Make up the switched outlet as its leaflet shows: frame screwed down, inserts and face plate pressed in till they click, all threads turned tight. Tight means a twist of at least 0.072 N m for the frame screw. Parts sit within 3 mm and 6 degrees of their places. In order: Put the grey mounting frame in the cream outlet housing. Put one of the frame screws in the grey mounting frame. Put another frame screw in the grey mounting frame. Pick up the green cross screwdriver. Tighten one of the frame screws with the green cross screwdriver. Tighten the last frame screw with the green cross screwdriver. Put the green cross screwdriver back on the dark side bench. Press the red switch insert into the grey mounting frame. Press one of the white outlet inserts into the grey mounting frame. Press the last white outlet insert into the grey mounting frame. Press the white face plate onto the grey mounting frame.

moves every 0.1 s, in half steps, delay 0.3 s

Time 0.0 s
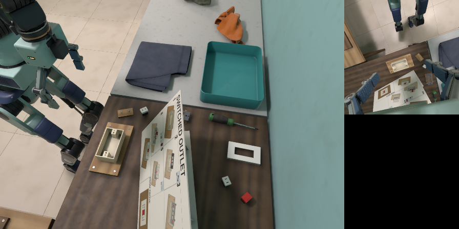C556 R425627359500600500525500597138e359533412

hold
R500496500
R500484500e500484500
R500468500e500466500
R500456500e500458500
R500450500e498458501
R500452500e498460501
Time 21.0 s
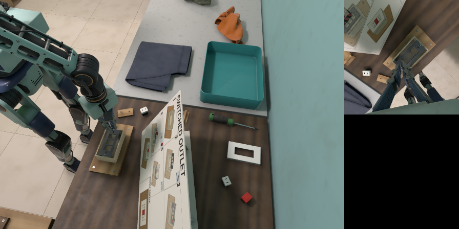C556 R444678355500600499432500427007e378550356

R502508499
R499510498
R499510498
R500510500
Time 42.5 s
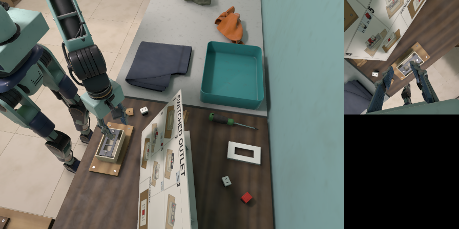C556 R457659349502600499448500415056e413542410

R565434556501438497500
R564436555501440497500
R565438556498440497500
R566438558498440497500
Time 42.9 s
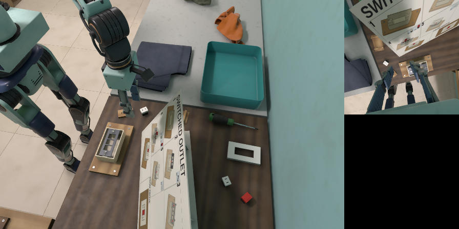C556 R469647360503600500486500401056e411538415

R565436556499440498500
R560440552499444498500
R555448548498448497500
R549452542500454496500
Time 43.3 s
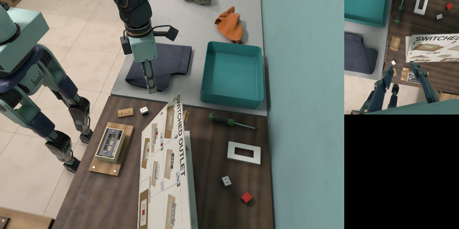C556 R484632373504600500533499406056e410536417

R540460534499462498500
R533470527499470498500
R525478522501478497500
R518484515502484499500
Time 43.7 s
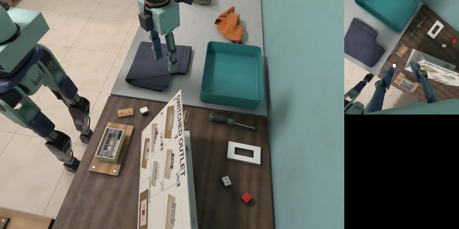C556 R495621383506600501566497425056e411538418

R510490508500490500500
hold
hold
hold
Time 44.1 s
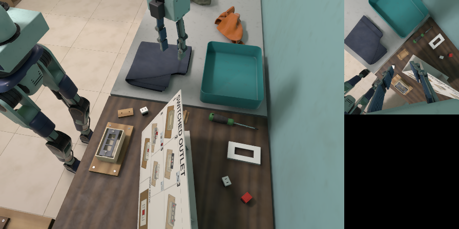C556 R500616387506600501577496436056e414541417

hold
hold
B502498500
B505493501
B508488503
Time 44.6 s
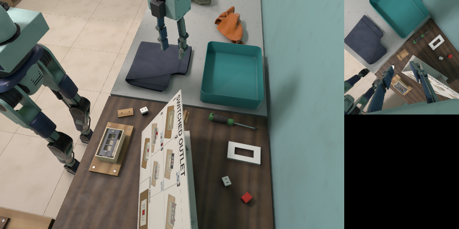C556 R500616387506600501577496437056e414541417

B512484503
B515479504
B518475505
B520472505
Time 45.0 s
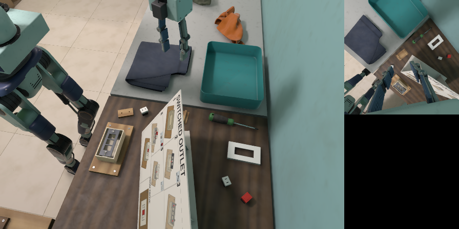C556 R502616385507600501577496437056e415541415

B523469506
B524468506
B526466507
B526465507
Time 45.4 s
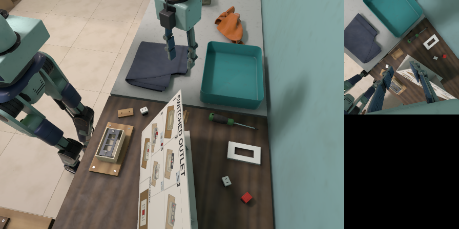C556 R507616375507600501578496438056e420541403

B527463507
B526464507
B526465507
B525467506
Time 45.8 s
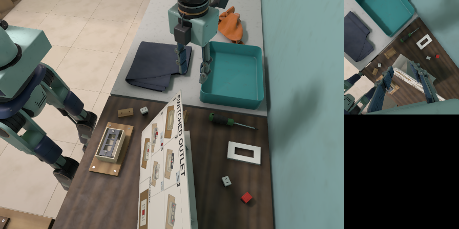C556 R515616361506600501580496440056e427541388

B524468506
B521471506
B519474505
B516478504
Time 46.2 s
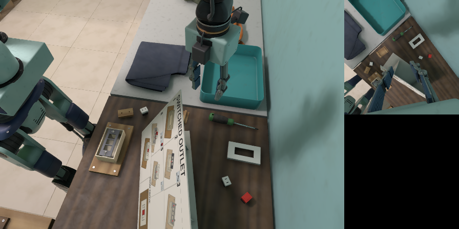C556 R524616347506600502581496441056e435541372

B514481504
B511485503
B507490502
B504495501
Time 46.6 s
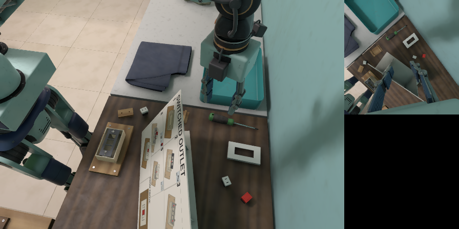C556 R530616336506600502582496443056e442541360

hold
hold
hold
hold
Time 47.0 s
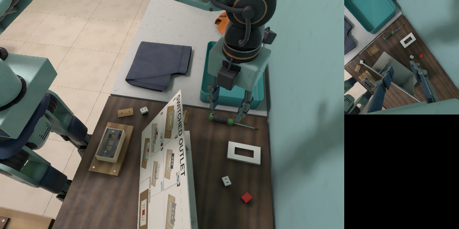C556 R533616332506600502582496443056e444541355

hold
R503510505500492500500
R505520515499482498500
R510540529497466499500
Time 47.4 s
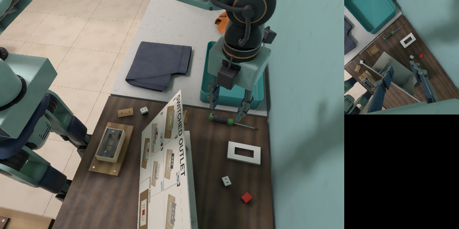C556 R533616332506600502582496443056e444541355

R514556540496452497500
R517570547496442496500
R519572551496436496500
R518574554496434496500
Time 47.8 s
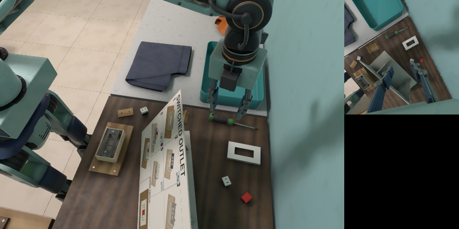C556 R535622337507600502592495460056e445542356

R520576553496434496500
R518574554494434496500
R518574554493434495500
R518574554495434494500
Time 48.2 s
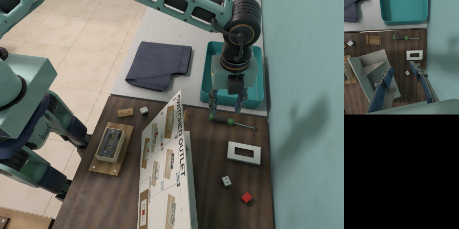C556 R539639348508600502599491508056e448547359

R520576553495434494500
R520576553493434495500
R520574553493436495500
R518570549494440496500
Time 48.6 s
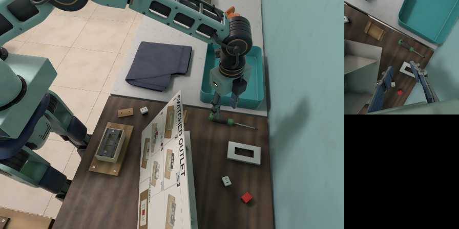C556 R543657361511599503578490562056e454557362

R515566544496444496500
R514560536496456496500
R508554525496470496500
R505546513499484498500
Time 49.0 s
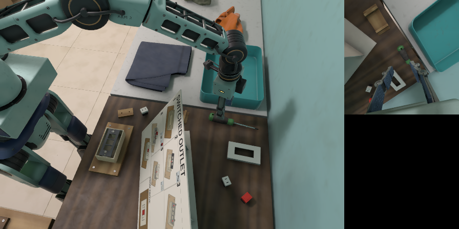C556 R547671371512599503547492588056e457566364

R502540504
R502528499
R500518500499500498500
hold
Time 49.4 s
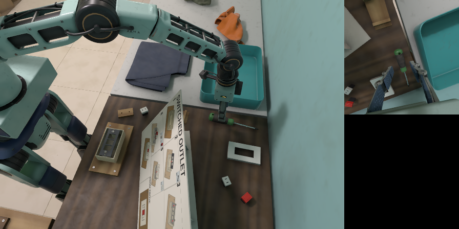C556 R548683375512599503528494596056e460576366

hold
R500500500
hold
hold
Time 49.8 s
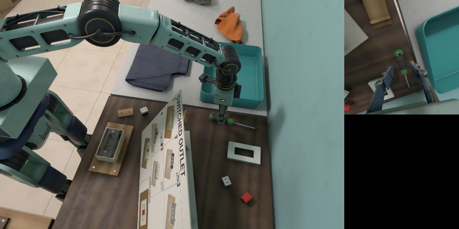C556 R548686375513599503528494596056e460578366

R496508502500500500488
R495518503
R496528504
R497532504502500499500
R501532502
R503526501
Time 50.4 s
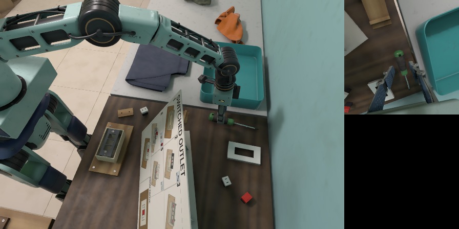C556 R548689376513599503528494596044e460580366

R503520501
R503512501
hold
hold
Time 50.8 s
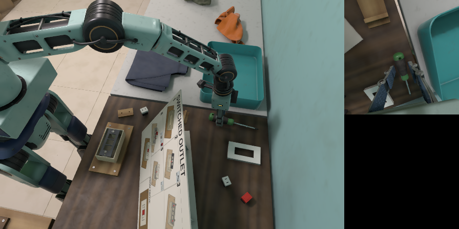C556 R548694376514599503528493596044e461584366

R500500500500500500476
hold
hold
hold
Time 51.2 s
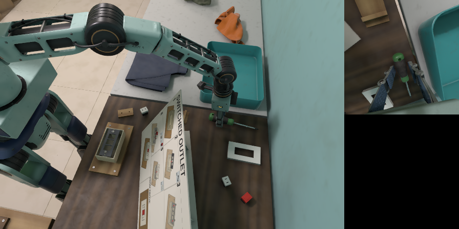C556 R548696376514599503528493596044e461585366

hold
hold
hold
hold
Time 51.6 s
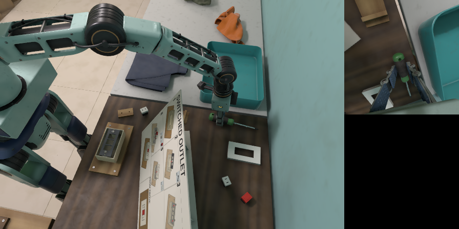C556 R548696376514599504528493596033e461586366

R498490501
R498474501
R500446500
R500422500
R489408501498494501500
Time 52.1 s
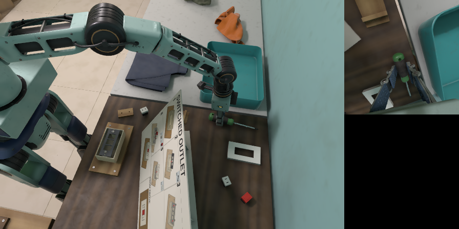C556 R548695376514599503528493596032e461585366

R473408505495486503500
R447424511491474505500
R422446515488464506500
R410464517484458508500
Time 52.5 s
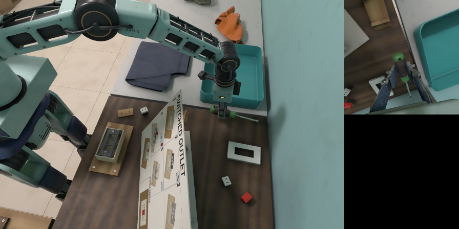C556 R547680376514599503526493596032e459572366

R406470518484456508500
R404474519485454510500
R403474517485454510500
R405474517486454512500
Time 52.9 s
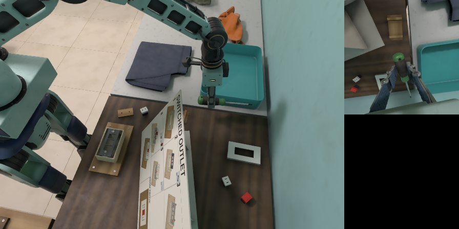C556 R530666380510599497497504600032e447548370

R407474516487454513500
R414476516487458513500
R420478516488462513500
R433480514490468512500
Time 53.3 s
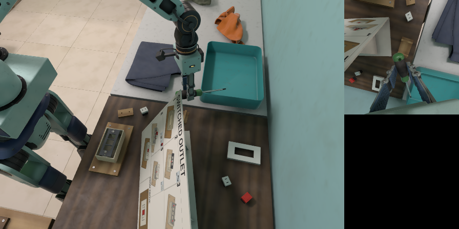C556 R511661383507599490466512593032e439537373

R445484510493474508500
R455488509495478507500
R465490506495484507500
R475494504496488506500
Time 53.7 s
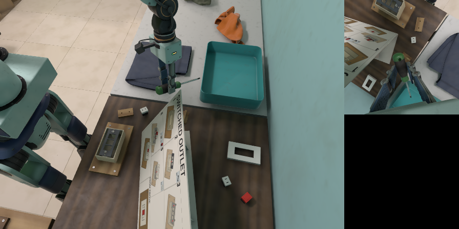C556 R494656386503598483440515578032e430529375

R486496503499494503500
hold
R498498501500498500500
hold
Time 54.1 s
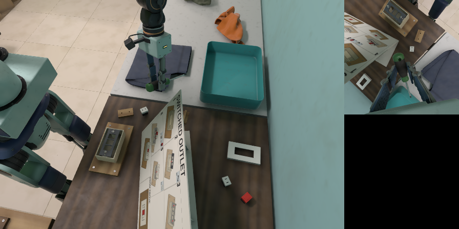C556 R485654388501598479429515569032e426525376

hold
B496499500
B484495500
B469490500
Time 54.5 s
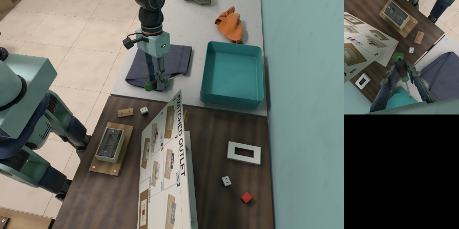C556 R485654388501598479428515568032e426525375

B457486500
B452484499
R500500500 B454485499
B464488500
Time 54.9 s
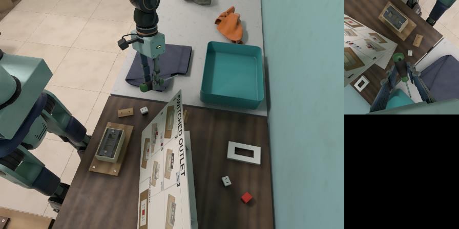C556 R478654387500598479428514568032e419525375

B478493500
hold
hold
hold
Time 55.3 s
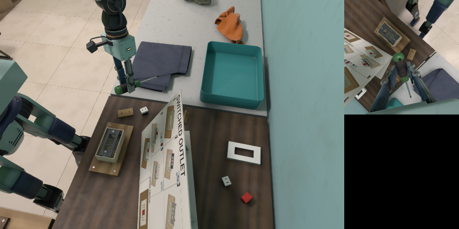C556 R456653384501598479428515568032e396525371

hold
hold
hold
R496500488500498500500
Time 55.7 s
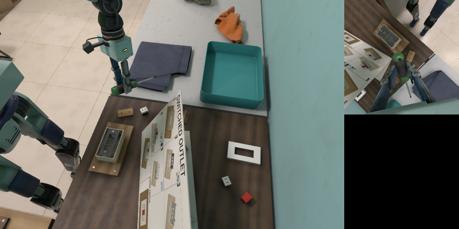C556 R456654384500598479428515568032e397525371

R493500472499494503500
R486498446497490504500
R480498425496488505500
R476498409496484506500
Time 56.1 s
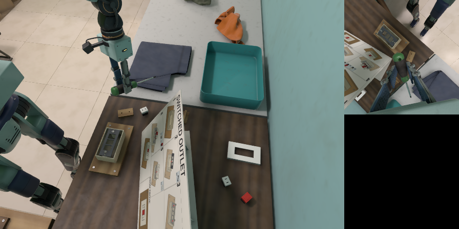C556 R456654383501598479428515567032e397525371

R474498401496482506500
R473498399496482506500
R472500397495482507500
R472500397495482507500
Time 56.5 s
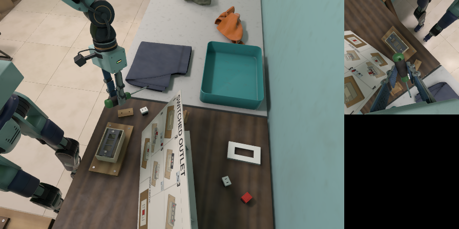C556 R451654365499597477420513558032e393521362

R472498397495482507500
R473498399495482507500
R473498399496482509500
R472498397496482509500
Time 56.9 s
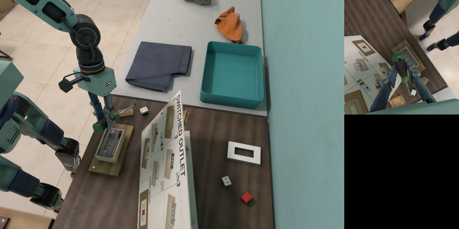C556 R445654345498597474412510547032e391519356

R472498397495482507500
R473498399495482507500
R474502401496482509500
R477520415496486506500
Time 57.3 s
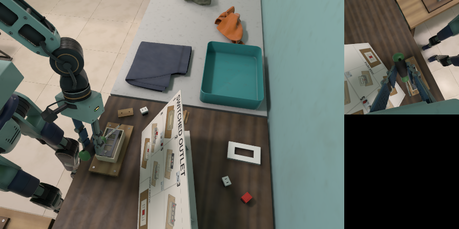C556 R440653322495596471406506534032e388517347

R483538437497490504500
R490550462497492504500
R496556484
R498550496
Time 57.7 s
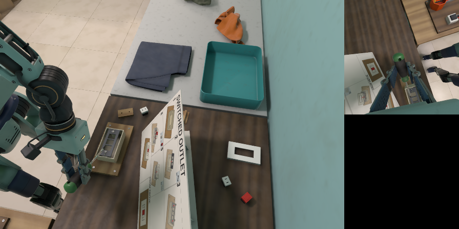C556 R434655301494595468402501521032e388518339

R500540500
R501526502
R501516502
hold
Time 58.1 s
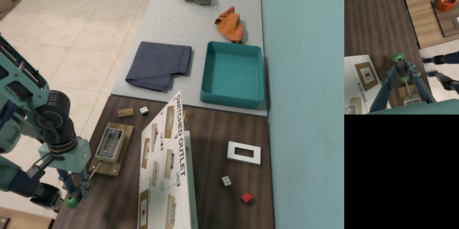C556 R433667295493594467402500518032e398526337

hold
hold
hold
R502504508
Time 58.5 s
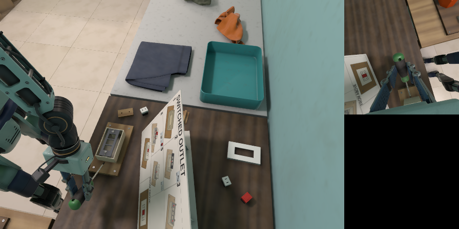C556 R433671295494594467402500518032e400527337

R501508515
R504500521504500498500
R506488524508500498500
R504474525510500497500
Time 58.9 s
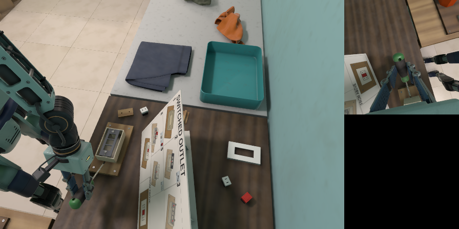C556 R433671297494594467402500518032e401527338

R505466531513500498500
R507462535514500497500
R506464535515498499500
R506468535515498499500
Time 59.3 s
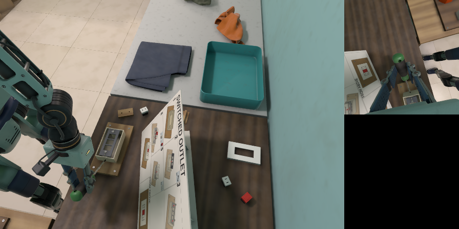C556 R434668301495595470402501519033e397525337

R507470537514500497500
R507472539514500497500
R507474541514500497500
R507478541515500499500
